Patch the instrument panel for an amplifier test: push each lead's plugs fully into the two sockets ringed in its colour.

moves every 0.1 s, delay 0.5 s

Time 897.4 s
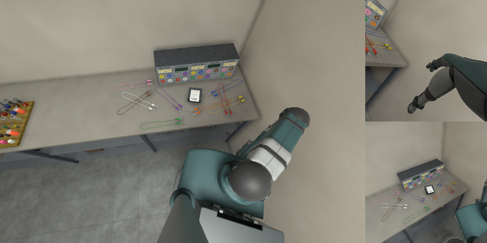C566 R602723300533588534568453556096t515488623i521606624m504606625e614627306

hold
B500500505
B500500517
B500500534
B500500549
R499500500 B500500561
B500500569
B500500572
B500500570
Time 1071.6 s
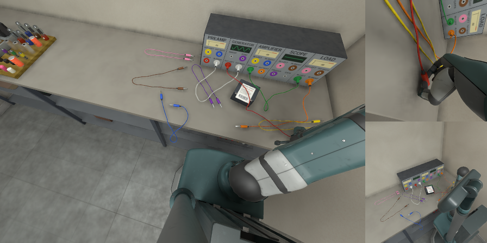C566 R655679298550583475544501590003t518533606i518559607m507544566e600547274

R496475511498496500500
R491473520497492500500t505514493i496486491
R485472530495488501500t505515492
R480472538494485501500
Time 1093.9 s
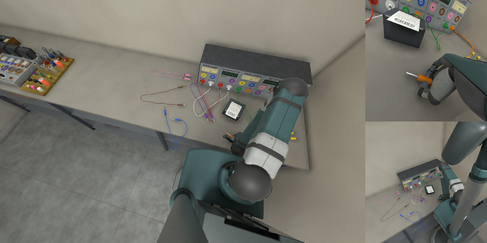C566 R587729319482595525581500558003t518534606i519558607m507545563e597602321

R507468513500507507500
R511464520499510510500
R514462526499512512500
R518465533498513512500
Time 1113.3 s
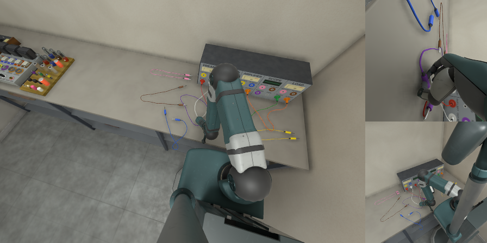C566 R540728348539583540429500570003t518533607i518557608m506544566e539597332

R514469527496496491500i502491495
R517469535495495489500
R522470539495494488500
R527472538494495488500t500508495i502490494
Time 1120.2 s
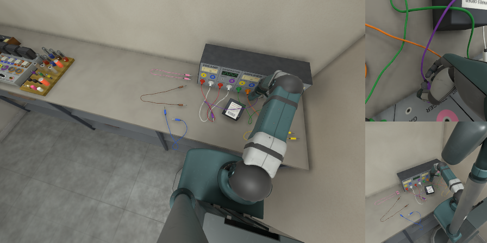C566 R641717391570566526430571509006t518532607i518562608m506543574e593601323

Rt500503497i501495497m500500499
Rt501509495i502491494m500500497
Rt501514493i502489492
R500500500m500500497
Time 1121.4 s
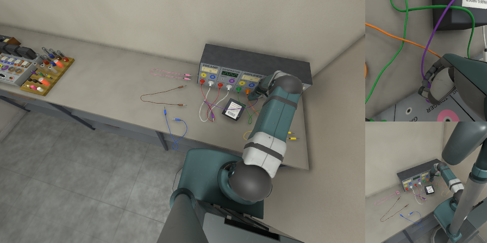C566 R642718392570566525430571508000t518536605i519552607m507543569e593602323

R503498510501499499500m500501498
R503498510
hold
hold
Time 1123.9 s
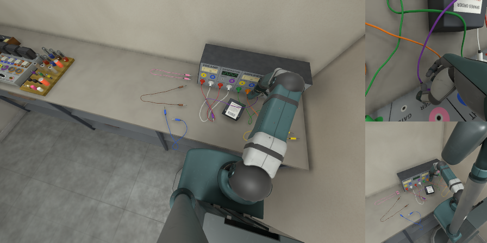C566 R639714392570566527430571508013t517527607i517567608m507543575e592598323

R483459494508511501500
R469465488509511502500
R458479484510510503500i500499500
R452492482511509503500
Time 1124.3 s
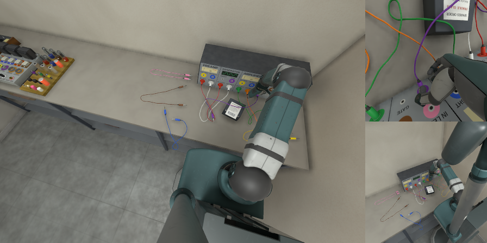C566 R638706391570566527430571508022t517522607i516575608m507543575e590590321

R449501480511509504500
R448504480511508505500
R448505480511507505500
R448505481511506506500
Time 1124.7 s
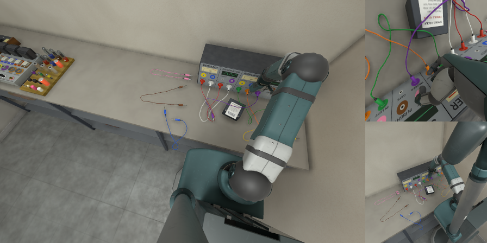C566 R630689389573564524431568525022t517522607i516573608m507543575e585572316

R447505481510505507500
R448505480510504508500
R448505480511504508500
R448505480511503509500
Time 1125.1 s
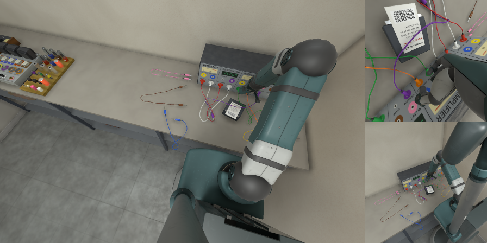C566 R610688380573564525433559544021t517522607i517572608m507543575e575561313

R448508480510502510500
R450514481509502511500
R460525485509503512500
R472536489508504511500
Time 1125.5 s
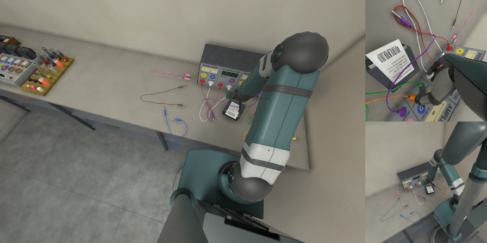C566 R588690372568567530432544558021t517522607i517572608m507543575e566558312

R485539494505503507500
R494534498
R498520500
hold
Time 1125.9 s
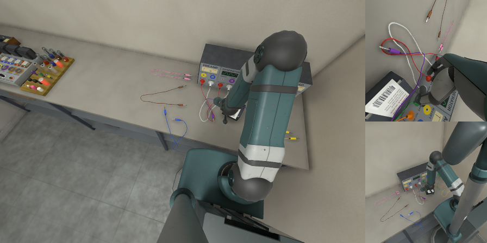C566 R565695363558571539429522567021t517522607i517572608m507543575e555563318

R499500500
hold
R500502500
R500511499500499499500
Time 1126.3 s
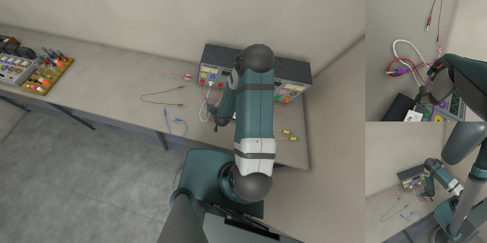C566 R559709361554574541430512571021t517522607i517572608m507543575e553576325

R500522499499498498500
R500527499499498498500
R500526499499498498500
R500522499
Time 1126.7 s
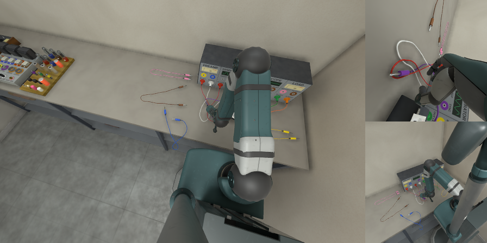C566 R559710361554574541430512571021t517522607i517572608m507543575e553577327

R500518499
R500513499
R500509500
R499505500
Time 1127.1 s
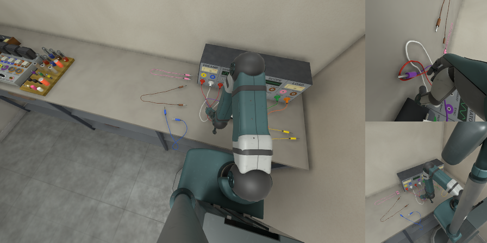C566 R559718361555573541429514569021t517522607i517572608m507543575e553585329

hold
hold
hold
Rt500505500i500495500
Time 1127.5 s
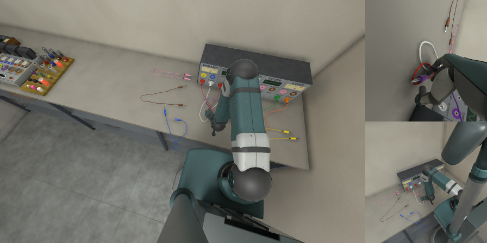C566 R559726360555572541428515568021t517522607i517572608m507543575e553593332

hold
hold
R501501499i501495500
Ri501495500
Rt500498500i500499500
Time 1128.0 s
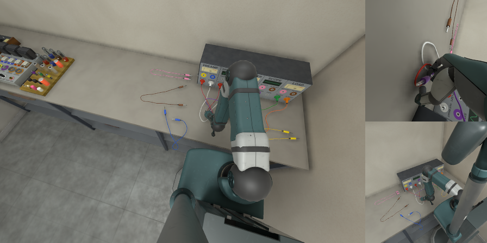C566 R559727361555573542428515568021t517522607i517572608m507543575e553594332

Rt500502499i501495498m500500498
Rt501507497i502491496m500500497
Rt501510496i502489495m500500497
Rt501509497i502491496m500500497
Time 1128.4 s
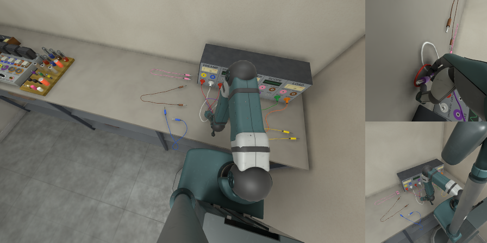C566 R559727361555573542428515568014t517527607i517568608m507543575e553594332

Ri501493498m500500497
Rt501505499m500500497
Rt501506498i501493498m500500497
Rt501507498i501492498m500500497
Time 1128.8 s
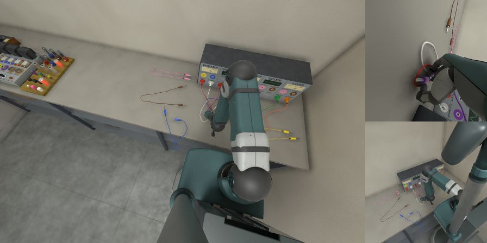C566 R559727361555573542428515568006t517531605i518561606m507543572e553594332

Rt501508497i502491497m500500497
Rm500500497
Rt501508497i502490496m500500497
Rt501508497m500501498
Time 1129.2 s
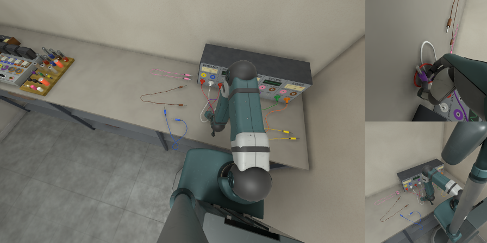C566 R559727361555573542428515568003t518534604i518560606m507543569e553594332

hold
R501499499
R500494498
R498491493500499500500
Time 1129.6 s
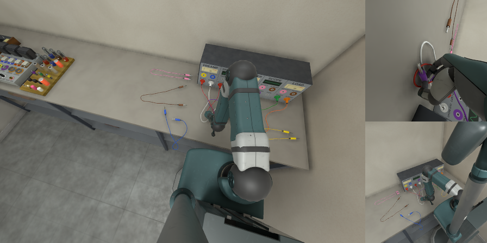C566 R559727361555573542428515568002t518534605i519559607m507543565e553594332

R494493486t501509496i501490495m500501499
R492497481499498500500
R491500479498499501500
R492500481495502504500
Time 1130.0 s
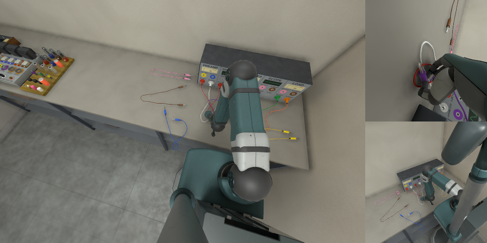C566 R559727360555573541428515568002t517534605i519559608m507544564e553594332

R494500485492507508500
R495500488490510510500t501510496i502489494
R496502489490512511500
R496503490491513511500
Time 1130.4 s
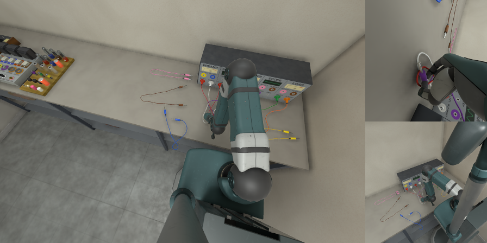C566 R556724354554573542427516566003t517534606i518559608m507545563e551592332

R496504490492514511500
R496504490493515511500
R497505491495516511500
R498505492496516511500
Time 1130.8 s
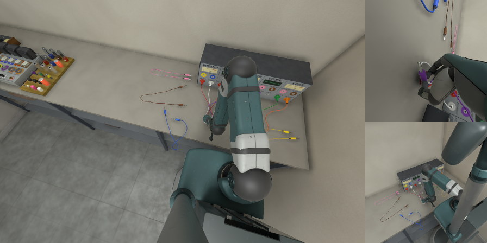C566 R553725348548583528432515572003t517535606i518559609m507545563e549588331

R498504493496516510500
R499504494496516510500
R500504494497516510500
R500504494498516509500
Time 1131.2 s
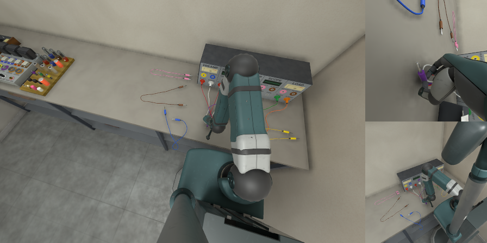C566 R551727343538592509447514584002t517535606i518559609m507545563e549586330

R500504495499516509500
R501504495500516509500
R501504495501516510500
R501504495501517510500
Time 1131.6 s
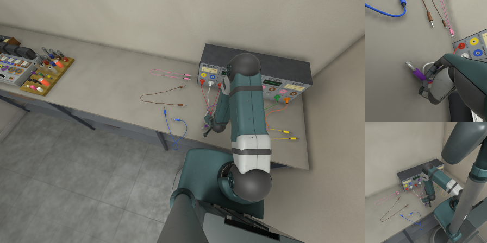C566 R550727342524597498467510594000t517537606i518558608m507545563e550585329

R501504496501516510500
R501504495502516510500i502489495
R501504496503516510500t501502499i502492496
R501502498504516510500t501501501i501495499m500500501
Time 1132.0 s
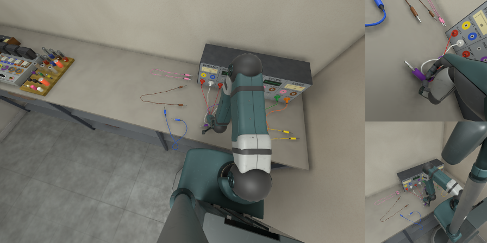C566 R550728341509599494489507599000t517537606i518558608m507545563e552586330

R501502499505515510500t500499502i500499500m500499502
R501502499505515510500m500499504
R501503499506515511500t500500501i500498500
R501503499505512509500i500497499
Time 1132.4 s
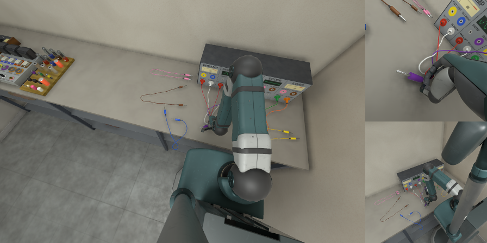C566 R549728340491600498515504599000t518542603i519553606m507545563e554589331

Rt500501503i500497501m499499508
R501502500501501501500
Ri500496500
R500502500t500502502i500501500
